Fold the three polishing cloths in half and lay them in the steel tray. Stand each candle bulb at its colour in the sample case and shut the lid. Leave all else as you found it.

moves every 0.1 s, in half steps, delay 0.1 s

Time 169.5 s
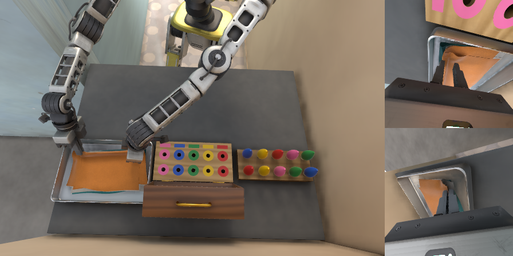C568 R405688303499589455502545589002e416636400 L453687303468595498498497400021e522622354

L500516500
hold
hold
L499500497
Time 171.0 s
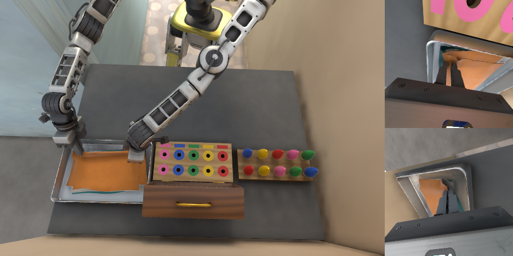C568 R405688303499589455502545589002e416636400 L453690304468595498498497400011e520624355

L499500508502500501495
hold
L501500503
hold
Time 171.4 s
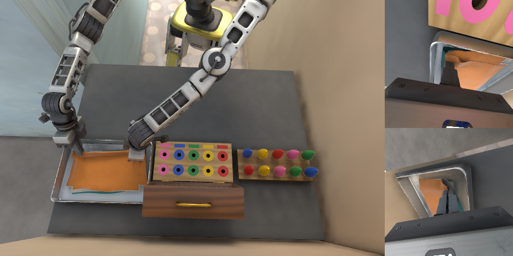C568 R405688303499589455502545589002e416636400 L453690305468595499498498400000e522624354

hold
hold
L498492499501500503500
L496484500500500506510
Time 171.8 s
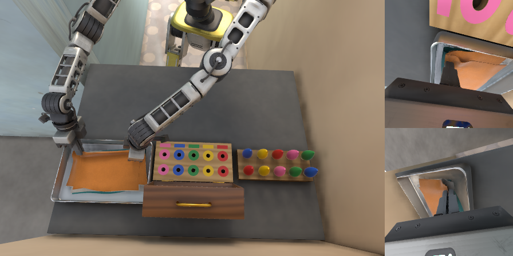C568 R405688303499589455502545589002e416636400 L453690305468595499498498400000e523624354

L494480498500500511508
L495484496501502513525
L495490492505500515500
L498498489505500515523
